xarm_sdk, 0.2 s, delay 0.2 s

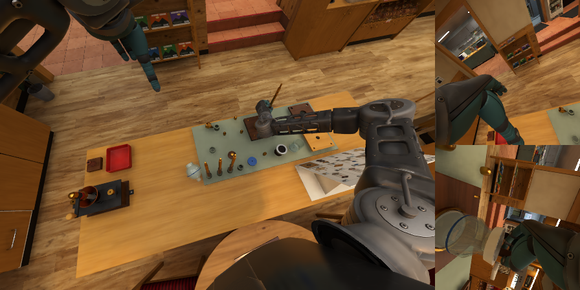R 497 -542 129, 8 -91 -41, 100 8 0, 10, tips 15 34 124, 25 60 125, 6 58 125, -10 43 56. L 531 -39 564, 0 0 -100, -100 0 0, 96, tips 15 12 123, 21 -106 124, 4 -106 125, -13 -107 122. Head -31 67. Camera 210 -30 792, 33 -20 -92, -52 -86 0
right.set_servo_cartesian([497.4, -541.9, 129.3, 179.7, 65.9, 94.5])
right.set_gripper_position(89)
right.move_thumb(14.6, 34.1, 123.8)
right.move_index(24.6, 60.3, 125.4)
right.move_middle(5.6, 58.0, 124.5)
right.move_ring(-9.9, 42.9, 55.7)
left.set_servo_cartesian([531.3, -38.7, 563.7, 180.0, 0.0, -89.9])
left.set_gripper_position(850)
left.move_thumb(15.1, 12.0, 123.1)
left.move_index(21.1, -105.7, 124.2)
left.move_middle(4.0, -106.2, 125.3)
left.move_ring(-12.5, -106.9, 121.6)
head.move(-31.0, 67.1)

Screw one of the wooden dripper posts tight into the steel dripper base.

right.set_servo_cartesian([496.6, -541.4, 129.3, 179.9, 66.0, 94.6])
right.set_gripper_position(182)
right.move_thumb(14.6, 28.0, 124.0)
right.move_index(24.4, 66.8, 125.7)
right.move_middle(5.8, 64.4, 125.1)
right.move_ring(-9.8, 42.5, 56.0)
left.set_servo_cartesian([531.2, -38.7, 563.7, 180.0, 0.0, -90.0])
